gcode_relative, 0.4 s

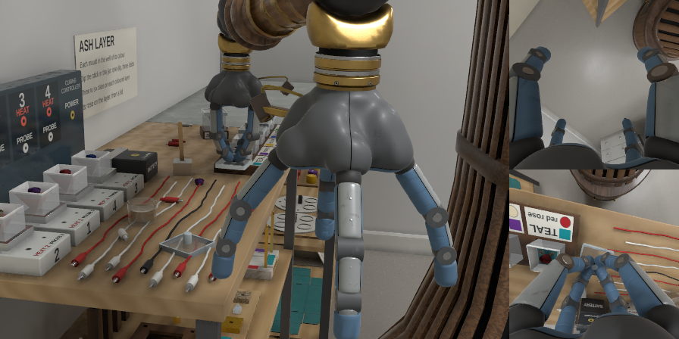R 474 -80 61, 0 0 -100, 67 74 0, 9, tips 0 -14 179, 14 0 179, 0 15 179, -14 0 179. L 335 654 138, 0 0 -100, 0 -100 0, 195, tips 0 110 179, 110 0 179, 0 -110 179, -110 0 179. Camera 407 1224 399, 2 -96 -27, -100 -2 3

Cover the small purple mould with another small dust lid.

T1 G91 G1 X-7.0 Y-69.8 Z50.8 A0.1 B0.1 C2.3 S0.0
